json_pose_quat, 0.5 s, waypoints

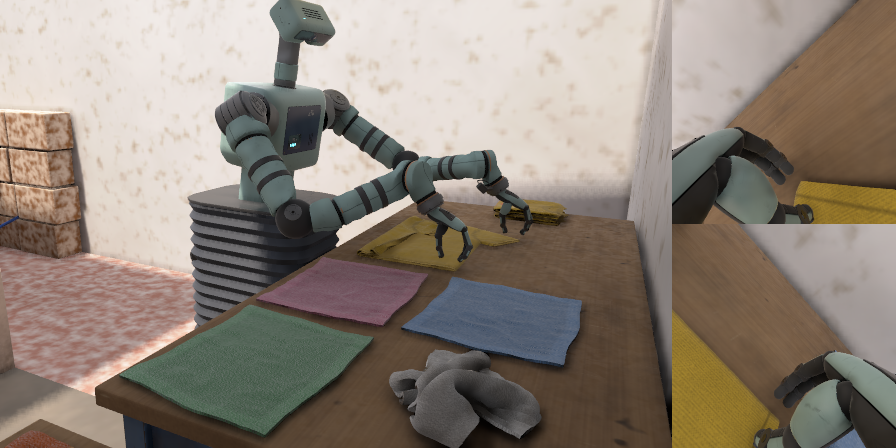R 592 -142 834, 0 0 -100, 100 1 0, 33, tips 13 16 105, 18 62 105, 4 62 105. L 684 168 833, 1 0 -100, -97 -23 -1, 32, tips 13 -17 104, 18 -62 105, 3 -61 106. Base. Camera 888 -1347 1214, -43 87 -25, 89 45 1
{"right": {"position": [0.592, -0.142, 0.834], "rotation": [0.002, -0.705, -0.709, -0.002], "gripper": 0.033, "thumb": [0.013, 0.016, 0.105], "index": [0.018, 0.062, 0.105], "middle": [0.004, 0.062, 0.105]}, "left": {"position": [0.684, 0.168, 0.833], "rotation": [0.001, -0.784, 0.620, -0.003], "gripper": 0.032, "thumb": [0.013, -0.017, 0.104], "index": [0.018, -0.062, 0.105], "middle": [0.003, -0.061, 0.106]}, "base": [0.000, 0.000, 0.000]}

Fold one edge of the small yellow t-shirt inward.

{"right": {"position": [0.591, -0.144, 0.814], "rotation": [-0.006, -0.705, -0.709, -0.006], "index": [0.018, 0.061, 0.105]}, "left": {"position": [0.681, 0.169, 0.813], "rotation": [0.011, -0.784, 0.620, -0.010], "middle": [0.003, -0.062, 0.106]}}
